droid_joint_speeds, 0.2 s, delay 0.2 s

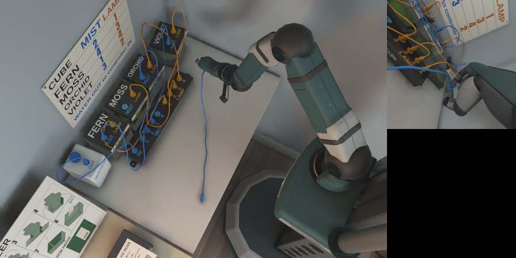R joints 18 51 117 -46 -28, 609 -180 141, 29 -39 -87, 95 8 29, 2, tips 17 34 106, 18 58 107, 6 45 63. Torso joints 725. Base. Camera 253 470 1361, 19 -31 -93, -83 -56 2

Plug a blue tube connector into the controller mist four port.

[-0.26, -0.17, 0.23, -0.04, 0.97, 1.00, 0.000, 0.000, 0.000, 0.000, 0.000, 0.000, 0.000, 0.000, 0.000, 0.000, 0.000, 0.000, 0.00]
